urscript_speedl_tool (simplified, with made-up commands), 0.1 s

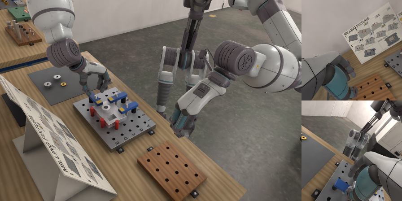R -166 643 799, 2 100 0, 74 -2 67, 35, tips 21 31 153, 33 85 154, 9 86 155. L 168 528 515, 0 100 0, 74 0 67, 28, tips 22 -34 153, 34 -82 155, 9 -82 154. Camera 755, 7 64 76, 99 -12 0

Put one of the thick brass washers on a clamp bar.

right: speedl(in_tool([0.100, 0.040, -0.060, 0.00, 0.00, 0.00]), a=5)
right: rq_move(181)
right: set_thumb([0.000, 0.000, 0.000])
right: set_index([0.000, 0.000, 0.000])
right: set_middle([0.000, 0.000, 0.000])
left: speedl(in_tool([-0.001, 0.000, 0.000, 0.00, 0.00, 0.00]), a=5)
left: rq_move(196)
left: set_thumb([0.000, 0.000, 0.000])
left: set_index([0.000, 0.000, 0.000])
left: set_middle([0.000, 0.000, 0.000])
